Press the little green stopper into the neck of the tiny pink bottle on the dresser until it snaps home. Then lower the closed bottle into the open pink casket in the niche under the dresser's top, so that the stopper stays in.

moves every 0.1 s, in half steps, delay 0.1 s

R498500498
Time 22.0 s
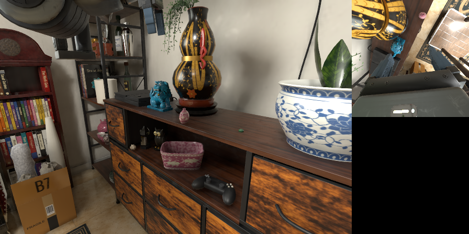C515 R481474425512599507477510403094e534438358

R498502498
hold
Re502494500
hold
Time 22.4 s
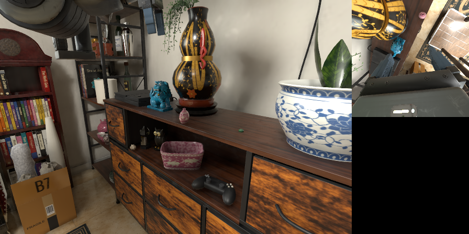C515 R481474425512599507477510403094e534438358

Re502488500
Re504488499
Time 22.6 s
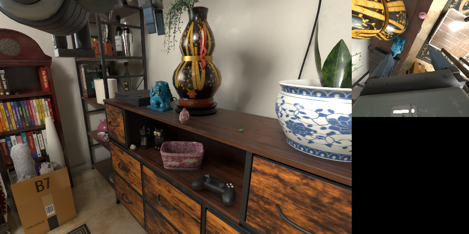C515 R481474425512599507477510403094e534437358

Re504484501
R500504498e506486501
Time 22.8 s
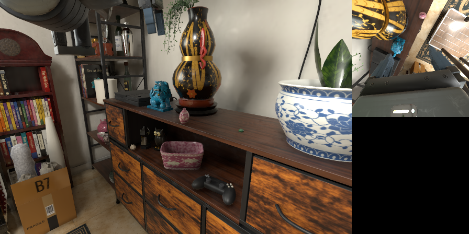C515 R481474425512599507477510403094e534436358

Re506484501
Re504482501
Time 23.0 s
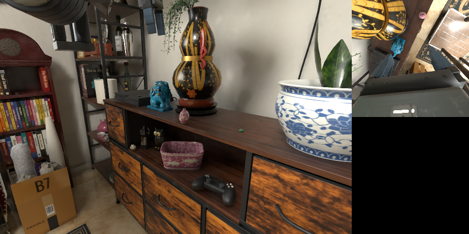C515 R482474425512599507477510403094e535434358

Re504480501
Re504480501
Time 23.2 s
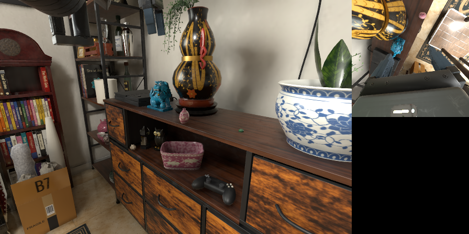C515 R482475425512599507477510403094e536433358

Re505482503
Re505482503
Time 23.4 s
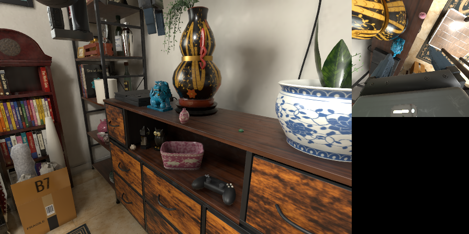C515 R482475425512599507477510403094e536431358

Re505480503
Re504478501
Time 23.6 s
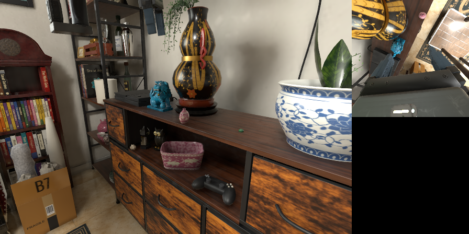C515 R482475425512599507477510403094e537429358

Re504480501
Re504482501
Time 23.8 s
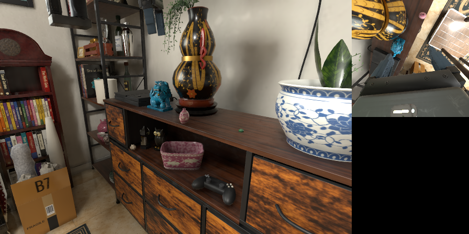C515 R482475425512599507477510403094e538427359

Re505482503
Re505480503
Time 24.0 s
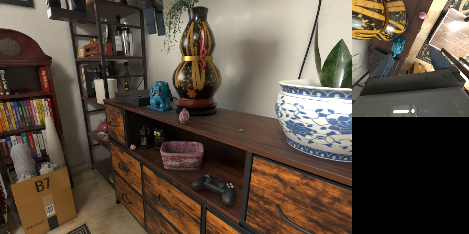C515 R482475425512599507477510403094e538425359

Re504478501
R498500500e504478501
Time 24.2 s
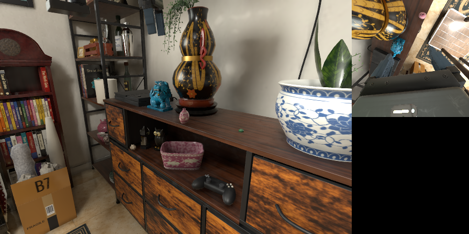C515 R482475425512599507477510403094e539424359

Re504480501
Re502480502
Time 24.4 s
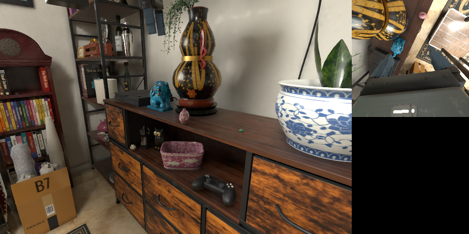C515 R481475425512599507477510403094e539422360

Re504482499
R500500498e502482500
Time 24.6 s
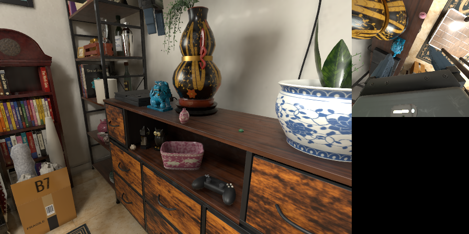C515 R481475425512599507477510403094e539420360

Re502482500
Re502484502
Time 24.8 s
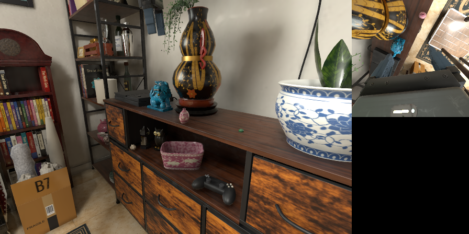C515 R481475425512599507477510403094e540418360

hold
R498500498e500488500
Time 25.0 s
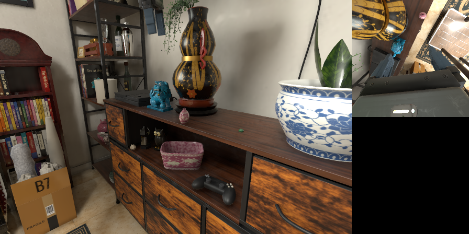C515 R482475425512599507477510403094e540417360

Re500490500
Re500490500
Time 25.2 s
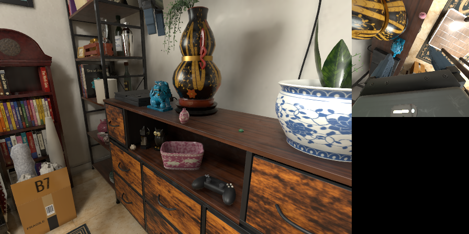C515 R482475425512599507477510403094e540416360

Re500494500
hold
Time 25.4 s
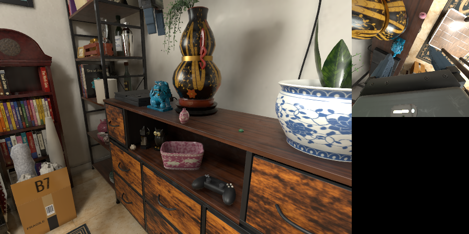C515 R482474425512599507477510403094e540415360

hold
R517522481503488493466
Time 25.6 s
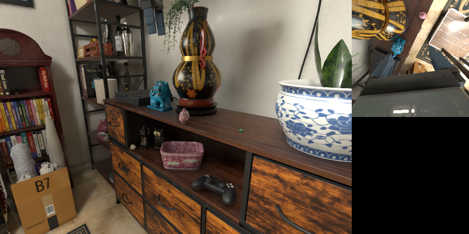C515 R481475425512599507477510403094e540415360

R537548465504476489500
R551562457504470489500
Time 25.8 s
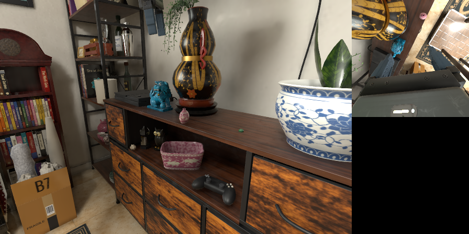C515 R483476424514599508480511403094e540416358

R562566457504466489500e513524409
R570568458504466489500e509516399
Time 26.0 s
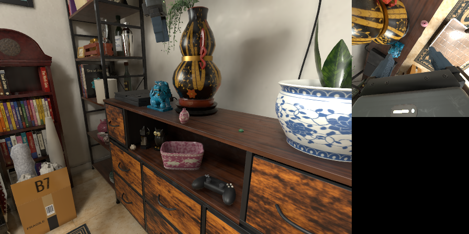C515 R489483420517598511492513401089e542420350

R574566459504470489500
R576566459506472487500
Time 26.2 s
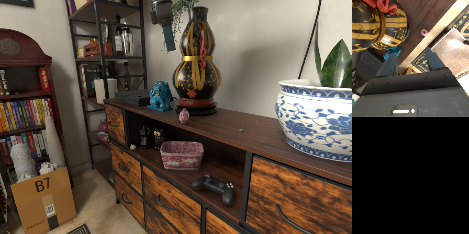C515 R496490415519597515505515401071e543422339

R574564457508472486500
R571564453509474484500
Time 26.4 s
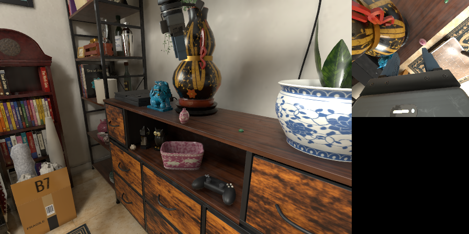C515 R505498411521596519517516403060e543425328

R571562453511476480500
R569562452510478476500
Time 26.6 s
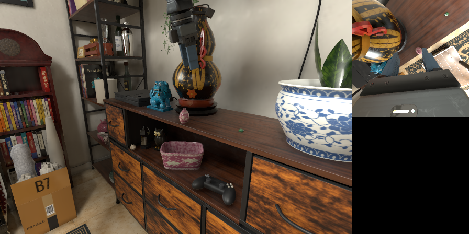C515 R513505406524594525527518405060e541427316

R567562450511480472500
R560560449511482470500
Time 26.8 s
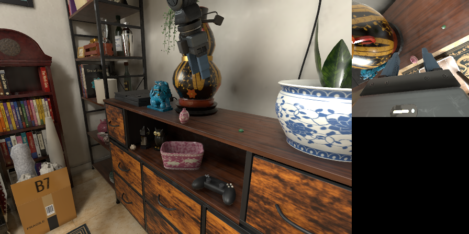C515 R520512401530591531537519409060e539430306

R555556452511486468500
R551554455510490466500
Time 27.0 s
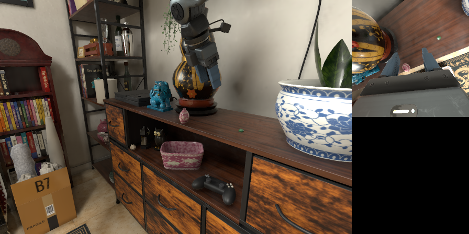C515 R526517397535587535543518412060e535434297

R548552457508492464500
R544550458506494462500
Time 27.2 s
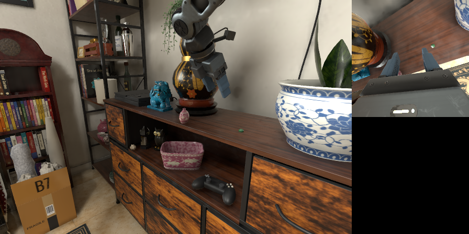C515 R533524390545579541551515415060e531439289

R542548460506496462500
R538546463506498464500
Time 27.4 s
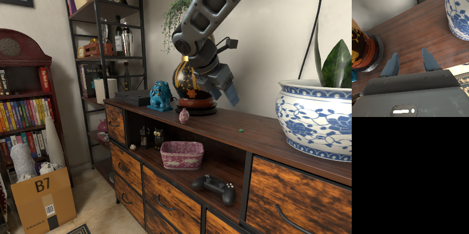C515 R538530386555571544555510417060e526446284

R533540466505498469500
R519524479503498479500
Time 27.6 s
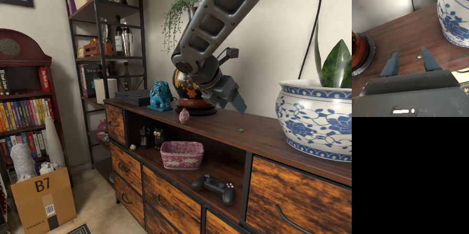C515 R542535382563562546557504418060e521453279

R505508493
hold
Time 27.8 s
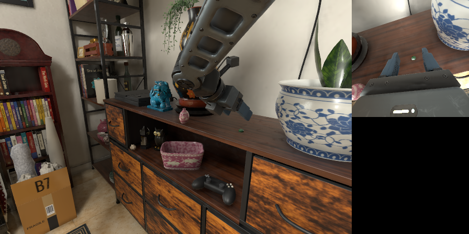C515 R545538379567556548558500418060e517457277

hold
hold
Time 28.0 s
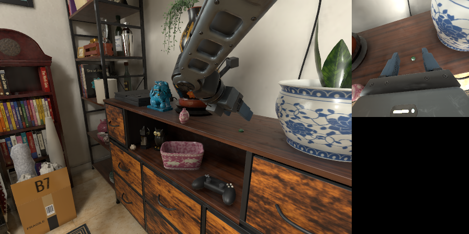C515 R545538379568556548558500418060e517457277

hold
R496500501
hold
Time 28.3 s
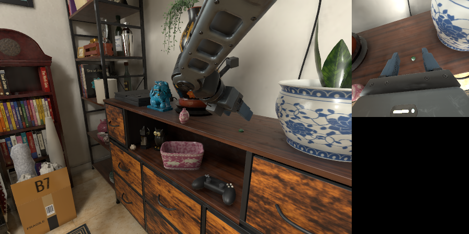C515 R545538379568556548558500418060e517457277

hold
hold
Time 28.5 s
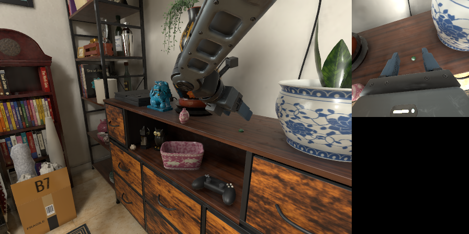C515 R545538379568556548558500418060e517457277

R504508499
R509518503500500500470
